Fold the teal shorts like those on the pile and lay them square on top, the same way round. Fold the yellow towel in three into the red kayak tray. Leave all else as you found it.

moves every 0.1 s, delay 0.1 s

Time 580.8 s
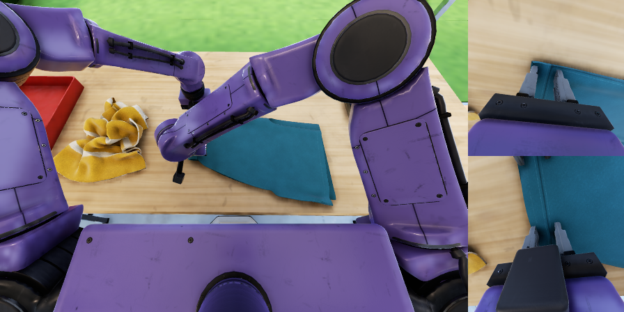C564 R471633319501593537600501497035e537531294 L472634352500600500600500497034e430529299 E500564

R505503500 L504502500
R504503500500500499495 L504502500500500500495
R505503500 L504503500
R505504501500500499494 L504503501500500500494
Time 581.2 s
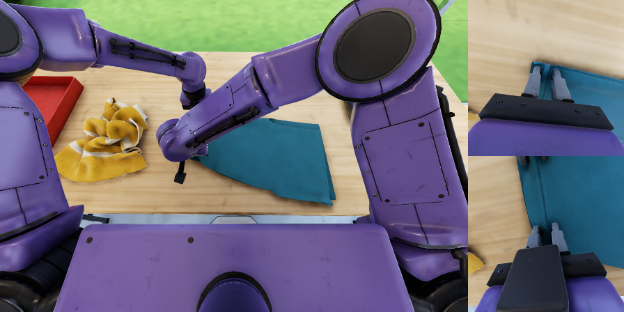C564 R472633319501593538600501497025e538530293 L473634352500600500600500497025e430529300 E500564

R505503501
R505503501500500499495 L503503500500500500495
R505504501 L504503500
R505504501500500500494 L504503500500500500494
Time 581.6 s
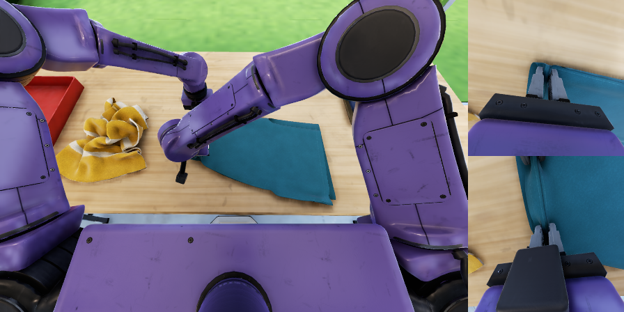C564 R473633319501593538600500497016e538530294 L474634352500600500600500497015e431530300 E500564

R505503500 L504503500
R505503500499500500495 L504504501499500500495
R505504501 L504503501
R505504501499500499495 L504503501499500500495
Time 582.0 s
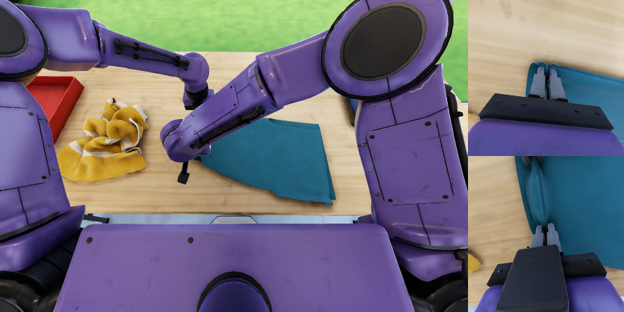C564 R474633319500593538600501497011e539530294 L475634352500600500600500497011e432530300 E500564

R505504501500500499495 L504503501500500500495
R505503501500500499495 L503504501500500500495
hold
L502503501
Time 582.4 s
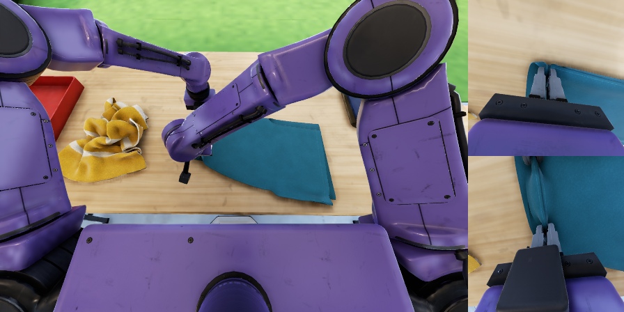C564 R475633319501592538600501497010e539529294 L476634352500600500600500497010e432530300 E500564

R502504500
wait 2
R500500501500500500510
R500499501499500499515
R498497501
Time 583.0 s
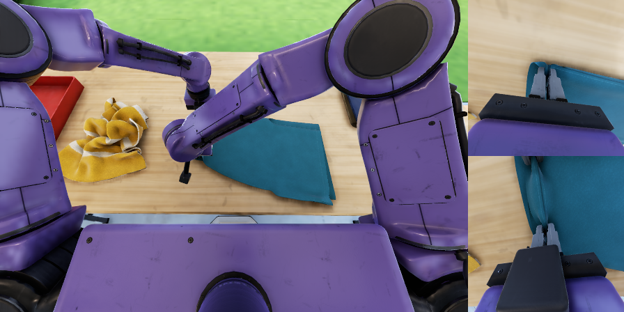C564 R475633319501592538600501496019e540529293 L476634352500600500600500497010e432530300 E500564

R495495500499500499510
R493495499500500499500
R492496499500500498511
R491498498500500497500e491506500
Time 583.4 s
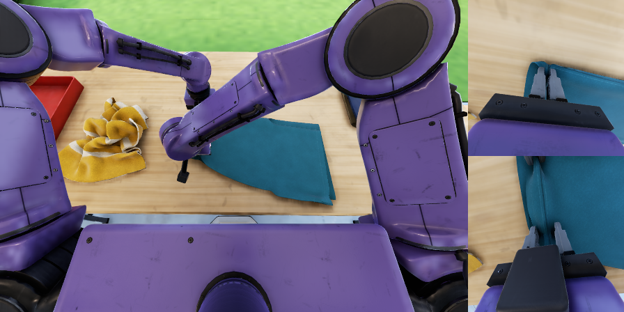C564 R474631319501593537600500496035e539529293 L476634352500600500600500497010e432530300 E500564

R491499498500500496510e492509503
R491499497500500496500e493511504
R493500498500500496500e494510504
R496500499e496507503
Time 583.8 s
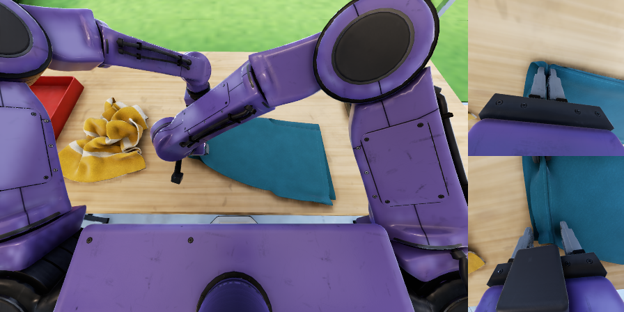C564 R471631318505593537600496496056e536531293 L476634352500600500600500497010e432530300 E500564

R498500500
hold
hold
hold
R501502501500499500497
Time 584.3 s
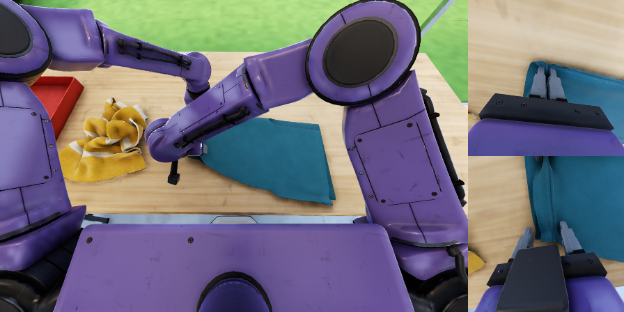C564 R470631318507592537600494496056e535533294 L476634352500600500600500497010e432530300 E500564

R503503502500499500494
R504504502
R505504502
hold
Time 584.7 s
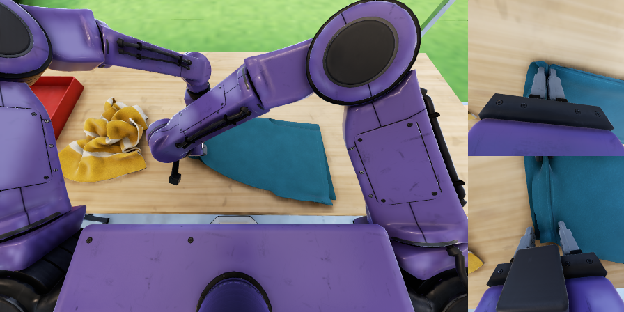C564 R471631318507592538600494497050e536533294 L476634352500600500600500497010e432530300 E500564

hold
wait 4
R500501501
R500502502
R500503502
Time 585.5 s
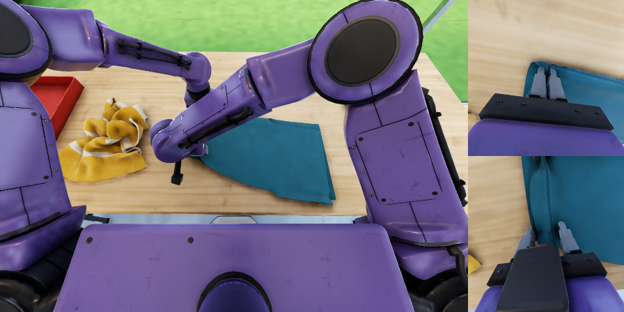C564 R472632318507592538600494497050e536533294 L476634352500600500600500497010e432530300 E500564

R500504502
R501504502
R501505503
hold
